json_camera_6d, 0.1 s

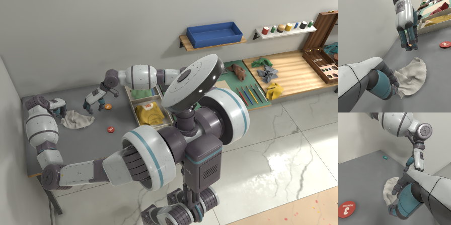R -451 -16 1790, -12 62 78, -92 23 -32, 32, tips 21 32 153, 30 84 155, 6 84 155. L -650 21 1763, -10 62 78, -39 69 -60, 0, tips 20 -51 152, 30 -65 154, 6 -64 154. Base. Camera 1531, 10 -61 -78
{"right": {"position": [-0.451, -0.016, 1.790], "rotation": [0.378, 0.753, -0.538, -0.918, 0.232, -0.321], "gripper": 0.032, "thumb": [0.021, 0.032, 0.153], "index": [0.030, 0.084, 0.155], "middle": [0.006, 0.084, 0.155]}, "left": {"position": [-0.650, 0.021, 1.763], "rotation": [0.914, 0.366, -0.175, -0.393, 0.693, -0.604], "gripper": 0.000, "thumb": [0.020, -0.051, 0.152], "index": [0.030, -0.065, 0.154], "middle": [0.006, -0.064, 0.154]}, "base": [0.000, 0.000, 0.000]}

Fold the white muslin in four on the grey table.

{"right": {"position": [-0.451, -0.016, 1.790], "rotation": [0.378, 0.753, -0.538, -0.918, 0.232, -0.321], "gripper": 0.032, "thumb": [0.021, 0.031, 0.153], "index": [0.031, 0.085, 0.154], "middle": [0.006, 0.084, 0.154]}, "left": {"position": [-0.651, 0.021, 1.763], "rotation": [0.945, 0.304, -0.122, -0.312, 0.723, -0.616], "gripper": 0.000, "thumb": [0.021, -0.054, 0.152], "index": [0.030, -0.064, 0.154], "middle": [0.006, -0.063, 0.154]}, "base": [0.000, 0.000, 0.000]}
